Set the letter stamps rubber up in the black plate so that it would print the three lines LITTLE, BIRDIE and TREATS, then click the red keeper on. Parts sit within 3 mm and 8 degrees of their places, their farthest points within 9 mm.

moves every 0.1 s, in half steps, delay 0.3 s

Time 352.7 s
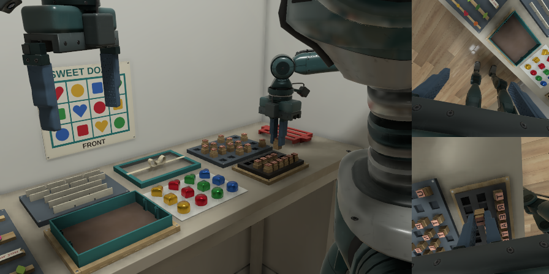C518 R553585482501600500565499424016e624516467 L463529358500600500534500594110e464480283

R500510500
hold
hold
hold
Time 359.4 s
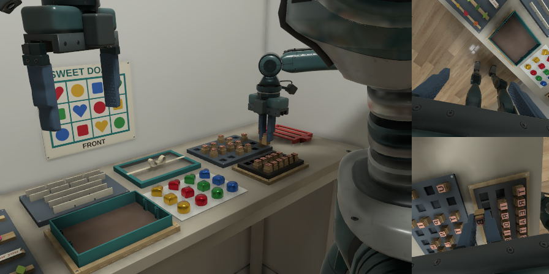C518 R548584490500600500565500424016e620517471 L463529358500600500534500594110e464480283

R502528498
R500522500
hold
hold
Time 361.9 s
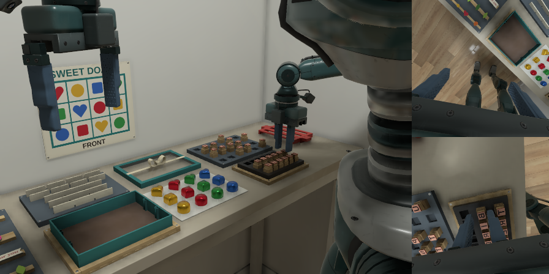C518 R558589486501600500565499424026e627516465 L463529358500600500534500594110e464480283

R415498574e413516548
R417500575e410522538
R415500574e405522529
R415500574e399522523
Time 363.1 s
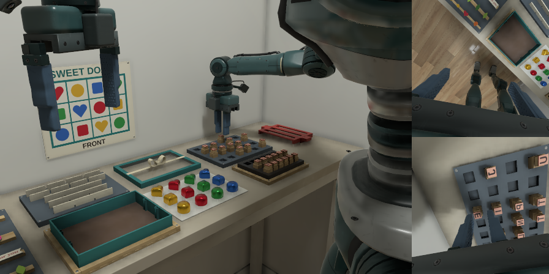C518 R515589524501600499565498424026e576524485 L463529358500600500534500594110e464480283

R500502500
R500510500
R500518500
R500526500
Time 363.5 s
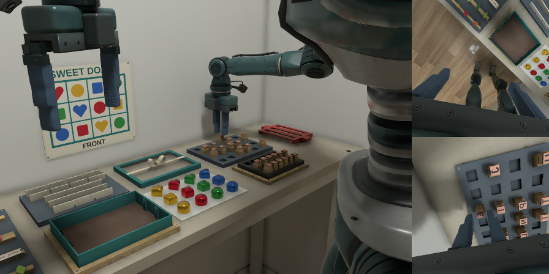C518 R514589524501600499565499424026e576525485 L463529358500600500534500594110e464480283

R500528500
R500520500
R500510500
R500504500
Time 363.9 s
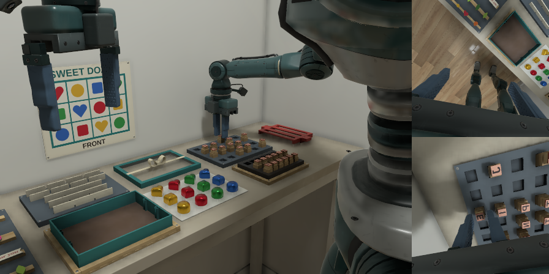C518 R514593524501600499565499424026e575526484 L463529358500600500534500594110e464480283

hold
hold
R500500500500500500473
hold
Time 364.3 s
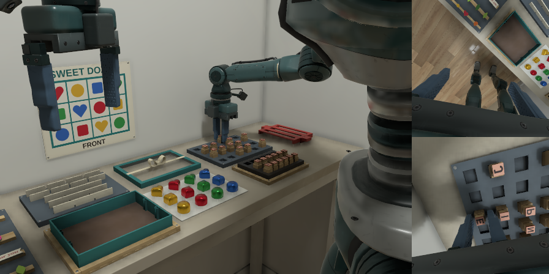C518 R514596524501600500565499424026e574526483 L463529358500600500534500594110e464480283

hold
hold
R500498500
R500488500
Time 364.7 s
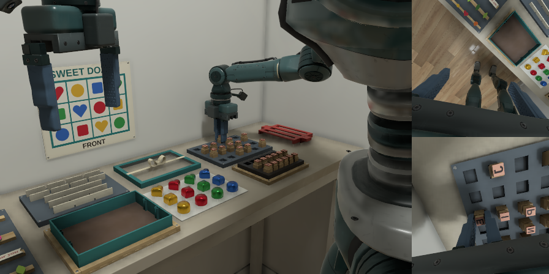C518 R514596524501600500565499424017e574526483 L463529358500600500534500594110e464480283

R500474500
R500452496
R503440490
R511452463
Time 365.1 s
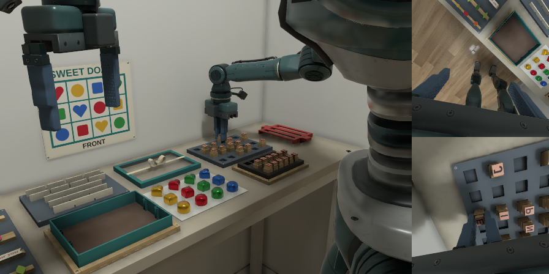C518 R514594524501600500565499424016e574526483 L463529358500600500534500594110e464480283

R522478434
R530494410
R533498399
R534500391
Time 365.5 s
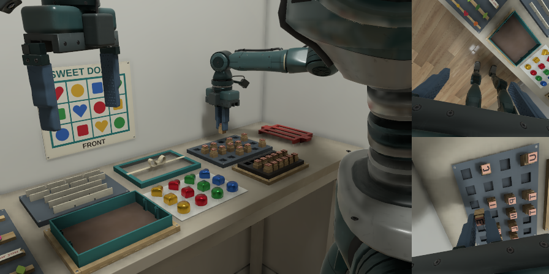C518 R515584519501600500565500424016e580523485 L463529358500600500534500594110e464480283

R534502391e557508475
R534502391
R534502393
R529502406
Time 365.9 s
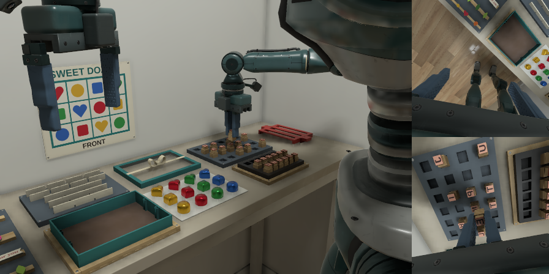C518 R522584498501600500565500424016e593523483 L463529358500600500534500594110e464480283

R523506426
R514516455
R506528480
R500528496
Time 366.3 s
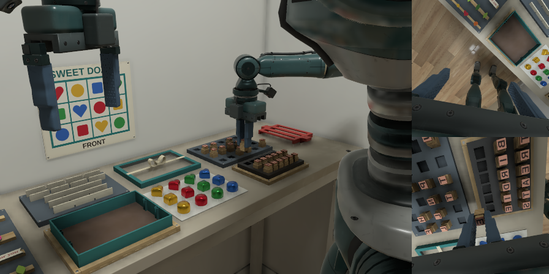C518 R529584477501600500565500424016e603525477 L463529358500600500534500594110e464480283

R498520500500500502500
R500510502
hold
hold
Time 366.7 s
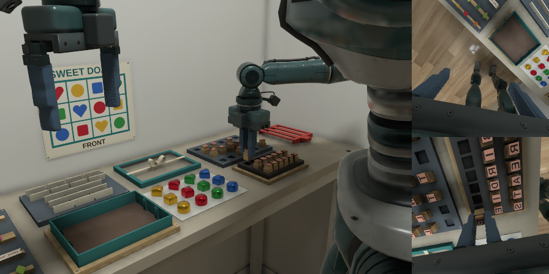C518 R530588473501600500565499424016e604527475 L463529358500600500534500594110e464480283

R500500500
hold
R500504500
R500508500
R500514500
R500518500
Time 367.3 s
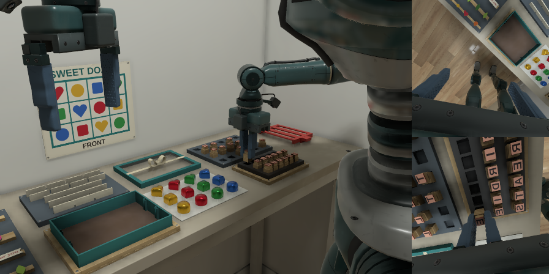C518 R530590473500600500565500424016e605527475 L463529358500600500534500594110e464480283

R500518500
R500514500
R500510500
R500506500500500500510
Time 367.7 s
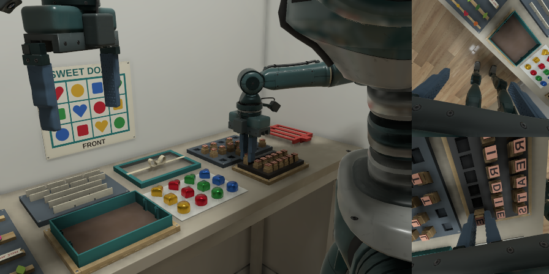C518 R530593473500600500565499424016e604528474 L463529358500600500534500594110e464480283

hold
hold
hold
hold
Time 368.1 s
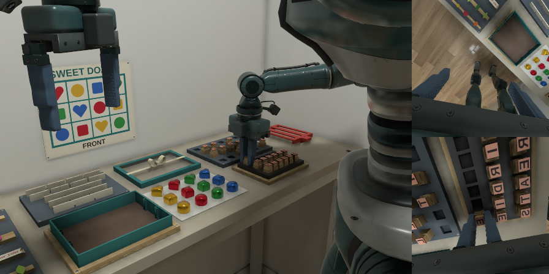C518 R530595473500600500565500424016e604528473 L463529358500600500534500594110e464480283

hold
hold
hold
R500498500
R500490500
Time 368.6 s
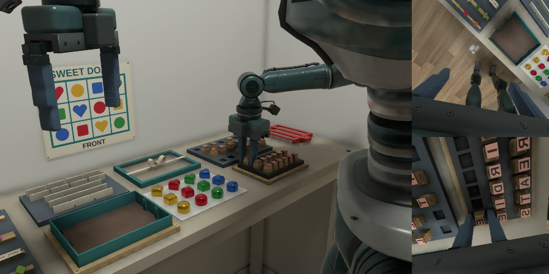C518 R530595473500600500565500424026e604528473 L463529358500600500534500594110e464480283

R500480502
R500470502
R493464505
R476474520
R455488536e457516508
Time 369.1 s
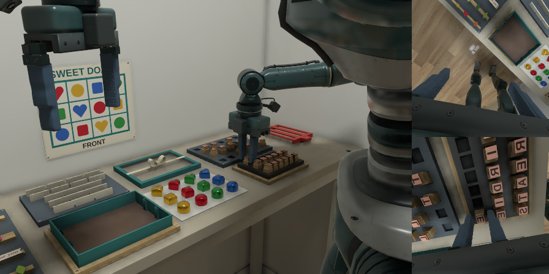C518 R530592473500600500565500424026e604528474 L463529358500600500534500594110e464480283

R437498550
R426502559
R424504561
R431508556
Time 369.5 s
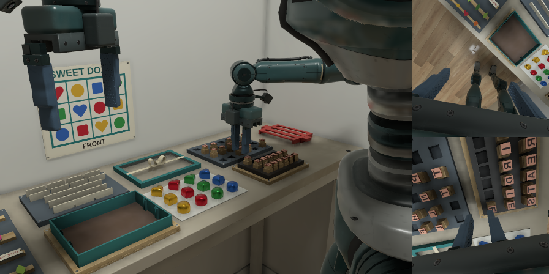C518 R526587477500600500565500424026e600528476 L463529358500600500534500594110e464480283

R452508540500500500500
R474506522
R491504507
hold
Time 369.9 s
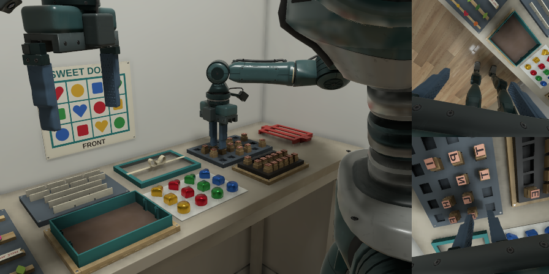C518 R509589490501600499565499424026e584531478 L463529358500600500534500594110e464480283

hold
R500500500
hold
R500510500
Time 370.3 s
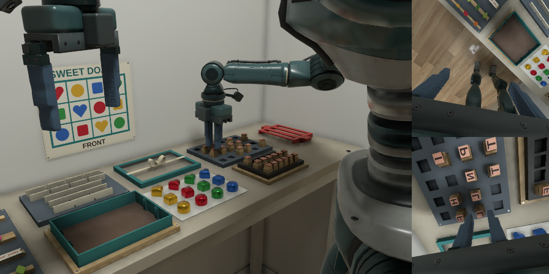C518 R507589492501600499565499424026e580532479 L463529358500600500534500594110e464480283

R500520500
R500528500
R500528500
R500520500
R500510500
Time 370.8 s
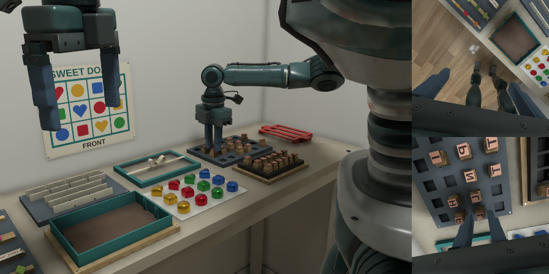C518 R507592492500600499565499424026e580532478 L463529358500600500534500594110e464480283

hold
hold
R500500500500500500473
hold
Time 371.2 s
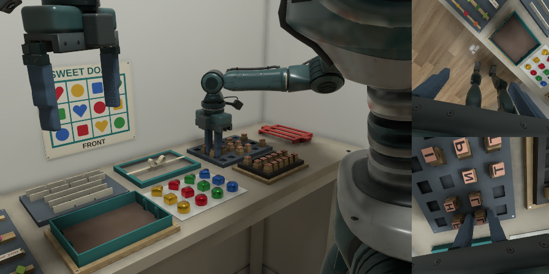C518 R507596492501600499565499424026e579533477 L463529358500600500534500594110e464480283

hold
hold
R500498500
R500488500
R502474500
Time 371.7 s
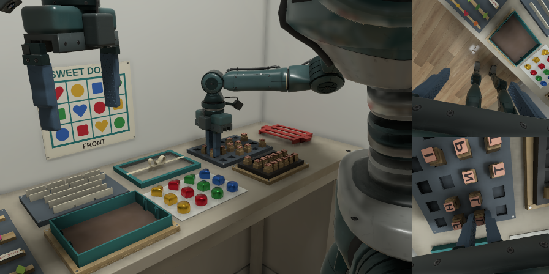C518 R507596492501600499565499424017e579533477 L463529358500600500534500594110e464480283

R504452498
R511440493
R536454479
R563478466e566486498
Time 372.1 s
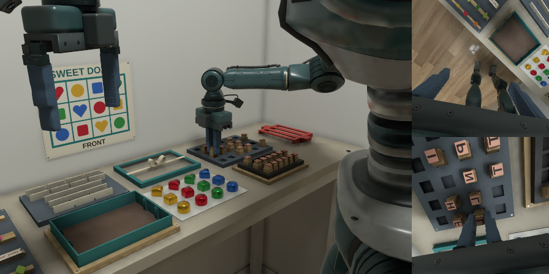C518 R507593492501600499565499424017e580532478 L463529358500600500534500594110e464480283

R587494452
R595500447
R589502450
R572504460
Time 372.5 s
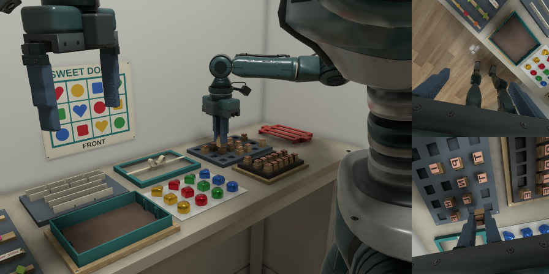C518 R514584488500600499565499424017e588529479 L463529358500600500534500594110e464480283

R544516476
R519528490
R504530498
R500522500
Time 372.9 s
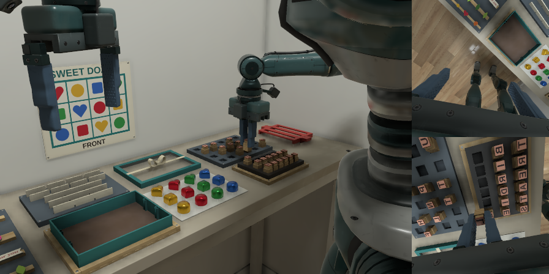C518 R532584478500600500565500424017e607522477 L463529358500600500534500594110e464480283

R500512500
hold
hold
R500504500
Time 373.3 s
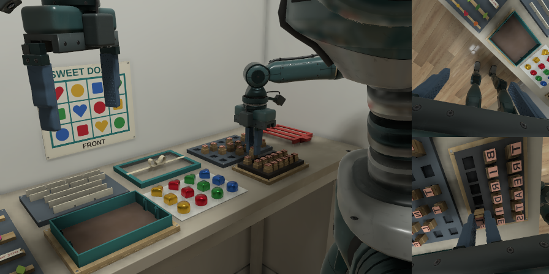C518 R535589477501600499565499424017e608523475 L463529358500600500534500594110e464480283

R500508500
R500514500
R500518500
R500518500
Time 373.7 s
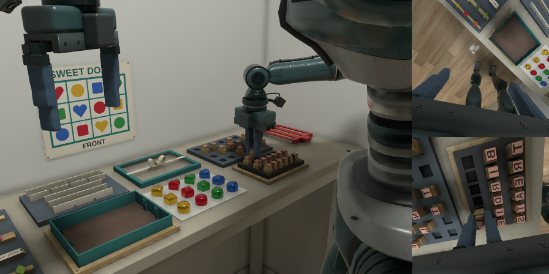C518 R535590477501600499565499424017e608524475 L463529358500600500534500594110e464480283

R500514500500500502500
R500508500
R500506500500500500510
R500502500
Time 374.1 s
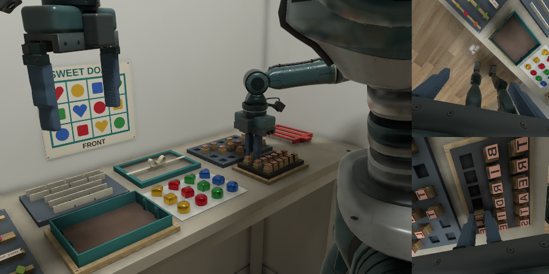C518 R535594477500600499565499424016e608525474 L463529358500600500534500594110e464480283

hold
hold
hold
R500490500
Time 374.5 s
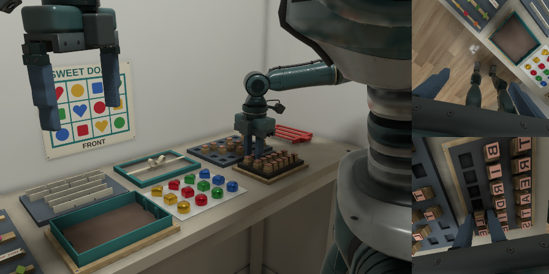C518 R535595477500600499565499424026e608525474 L463529358500600500534500594110e464480283

R500480500
R500468504e504492504
R497464510
R487474533
R477490556
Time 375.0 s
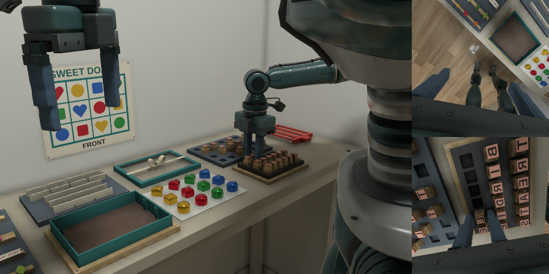C518 R535593477500600499565499424026e608524475 L463529358500600500534500594110e464480283

R469502575
R467508577
R474508560
R485506535502500498500
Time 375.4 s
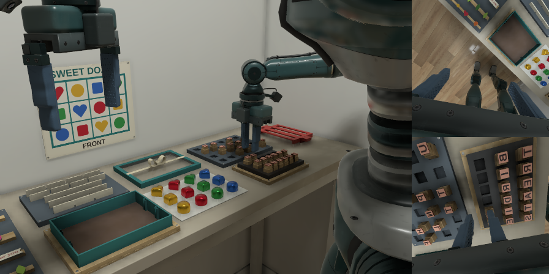C518 R532587483500600499565499424026e606523477 L463529358500600500534500594110e464480283

R495504514
hold
hold
hold
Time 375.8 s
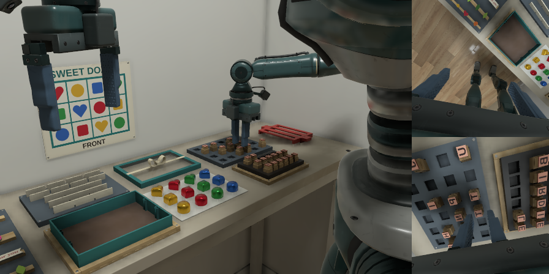C518 R527589496501600499565499424026e599523480 L463529358500600500534500594110e464480283

R500510500
R500520498
R500528498
R500528500
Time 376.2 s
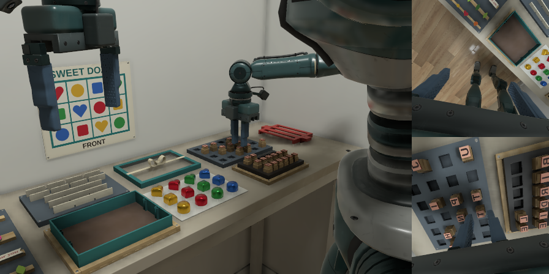C518 R527589496501600500565499424026e598523480 L463529358500600500534500594110e464480283

R500520500
R500510500
R500504500
hold
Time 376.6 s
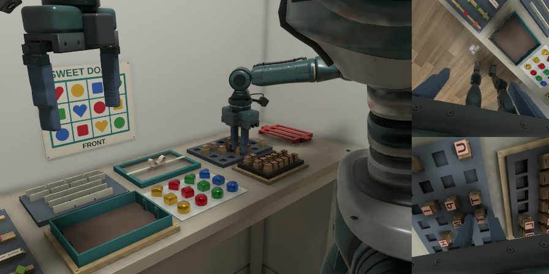C518 R527595496501600500565499424026e598525479 L463529358500600500534500594110e464480283

hold
R500500500500500500473
hold
hold
hold
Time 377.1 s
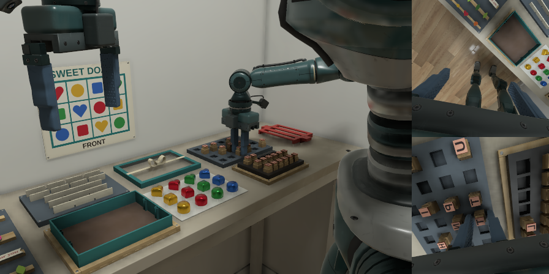C518 R527596496501600500565499424026e598526479 L463529358500600500534500594110e464480283

hold
hold
R500492500
R500480500
R502462498
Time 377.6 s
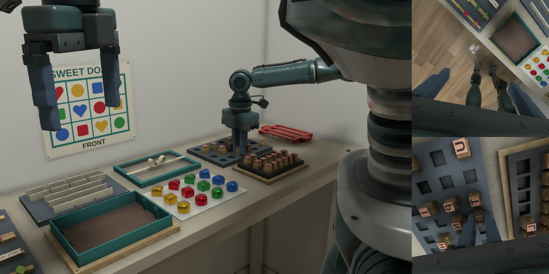C518 R527596496501600500565499424017e598526479 L463529358500600500534500594110e464480283

R504446496
R518446480e528480505
R536468455
R550490436
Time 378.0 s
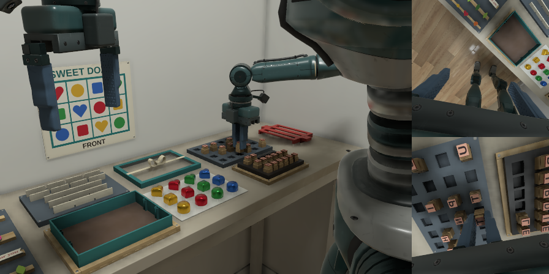C518 R527590496501600500565499424017e598524480 L463529358500600500534500594110e464480283

R552498433
R541508448
R523522472
R507530491
